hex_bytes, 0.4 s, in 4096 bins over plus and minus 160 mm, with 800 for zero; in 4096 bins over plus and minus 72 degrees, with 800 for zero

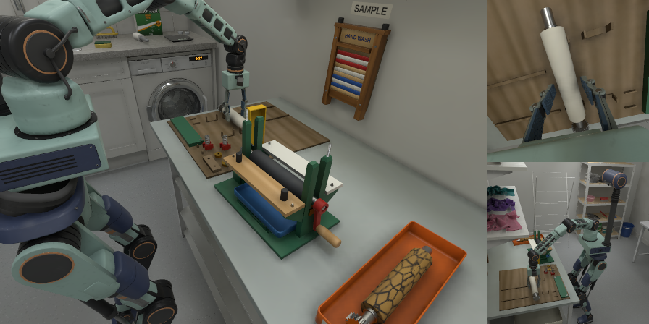R -27 471 1055, 0 100 0, -88 0 -48, 62. Base. Camera 519, 1 56 83, 100 -1 0

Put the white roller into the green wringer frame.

7FD8078038017F8803DAE800800800
